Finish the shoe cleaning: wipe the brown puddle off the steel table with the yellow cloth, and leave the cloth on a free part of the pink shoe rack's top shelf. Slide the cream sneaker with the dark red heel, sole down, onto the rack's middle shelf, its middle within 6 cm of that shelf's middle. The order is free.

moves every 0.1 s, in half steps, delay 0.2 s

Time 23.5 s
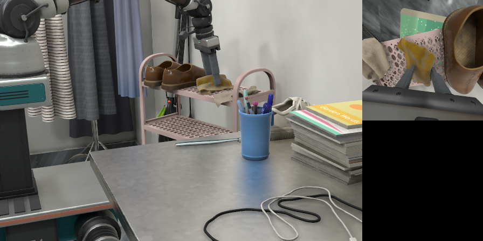C516 R526604742518598507464500593053e450508682

R496388478501500497500
R506394457502500495507
R524426426503502492500
R540462400504504489509
R548490385505504487500
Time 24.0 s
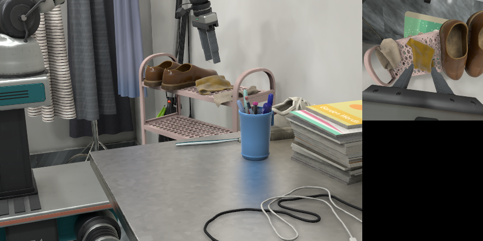C516 R525582737520598508464500593060e446492678

R549498378505504484509
R545498378505504484500
R542500377505504484508
R539502376505504482500
R539504374506504481509
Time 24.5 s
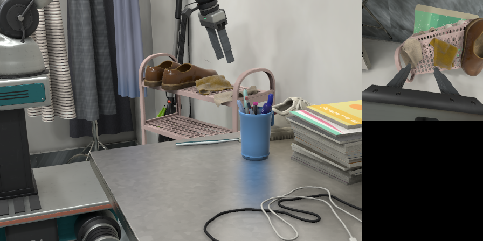C516 R536579712531595511467500594086e445476664

R536504373506504479500
R535504371506504479509
R534504374506506479500
R536504373506506479509
R536506373506506479500
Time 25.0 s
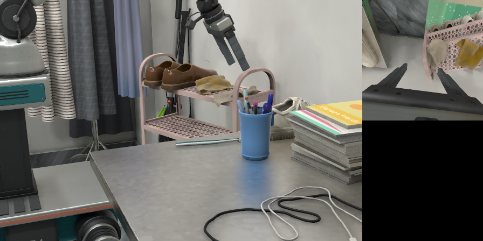C516 R544580684545588514470500595104e445467650

R536506373506506477506
R536506373506506477500
R536506373506506477500
R535506371505506478500
R532504371505506478500
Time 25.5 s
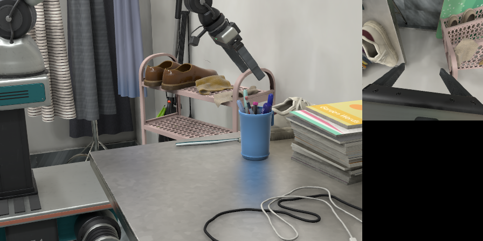C516 R552581657559579516474500597119e447465632

R529504372505506478500
R526504371506506479500
R525504374506506479500
R521504380506506479500
R519502402505504482500
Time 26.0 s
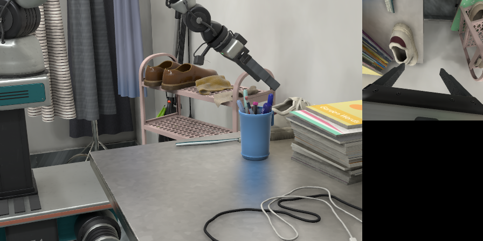C516 R559582628572568516479500598119e449468609

R513502427502502486500
R507500456
hold
hold
hold
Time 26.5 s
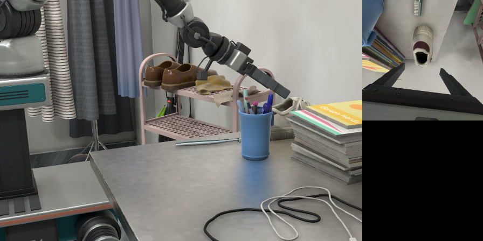C516 R562583611579559515481500598119e448475591

hold
R510518502
R520538504499500503497
R531560505500500504500
R533568504500500504500
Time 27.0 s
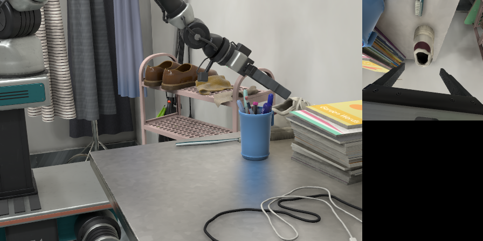C516 R563584611579559515481500598119e449475590

R533570504500500504500
R529566504
R528560506
R525556506
R524552504
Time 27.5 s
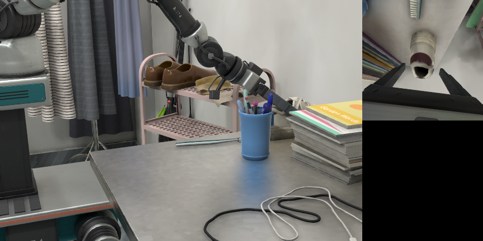C516 R570597612577561515481500598116e457487590

R520546504
R510530506
R501514511500500500483
R494504514
R494500514500500500468
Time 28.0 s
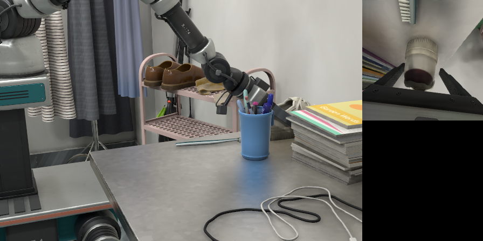C516 R574608613577561515481500598116e462498592

R495500512
R497498508
hold
hold
hold
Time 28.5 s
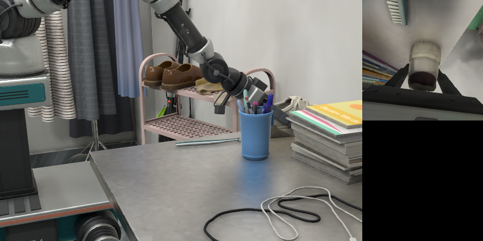C516 R573608615577562515481500598084e463497594

R500500500500500500490
R500500500500500500490
R500500500500500500490
R500500500500500500490
R493492499500500500490
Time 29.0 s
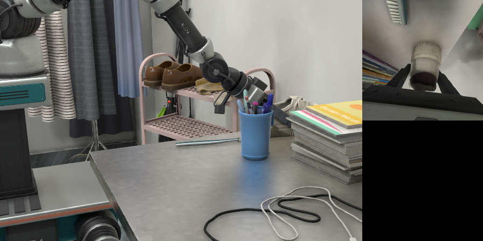C516 R573608616577562515481500598078e463497594

R483476497500500500490
R475460494500500500490
R478448495499500498490
R483456497500500500490
hold
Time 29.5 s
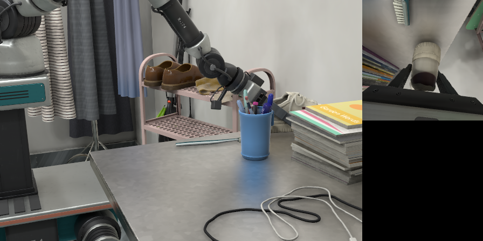C516 R570604615577562515480500598074e461493594

R497488499
hold
R500496500501500497500
hold
hold
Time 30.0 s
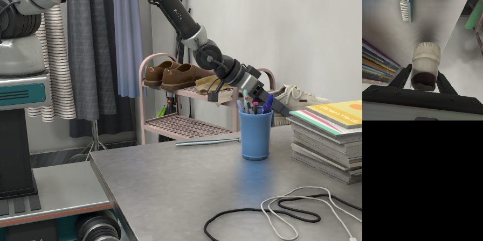C516 R569600615577562515480500598073e459488594

hold
R480500514499496498500
R460502531499494498500
R433504553501490497500
R415506568502486499500
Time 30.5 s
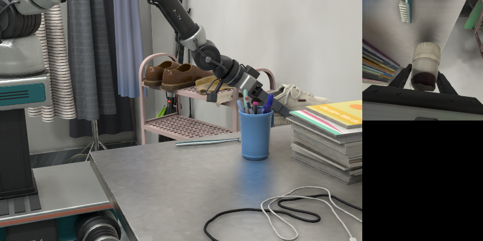C516 R568600615577562516480500598073e458488593

R401510575502484499500
R397514580500482500500
R394522579500482500500
R393528577499484503500
R391536573499484503500
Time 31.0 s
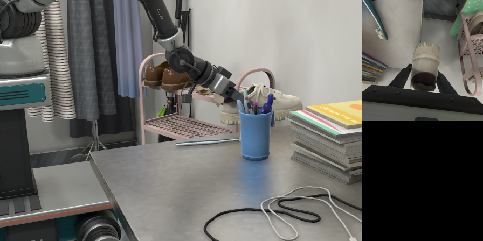C516 R550602629576561523470500595073e456481596

R392540571499484503500
R390546567498484505500
R391548564498484505500
R391550564496484506500
R395550567496482506500
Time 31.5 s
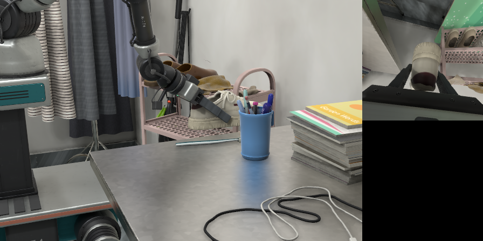C516 R524611646570563532458500591073e458481602

R406550575498482505500
R419548580498484505500
R442540573499488503500
R466528561499490503500
R483516537
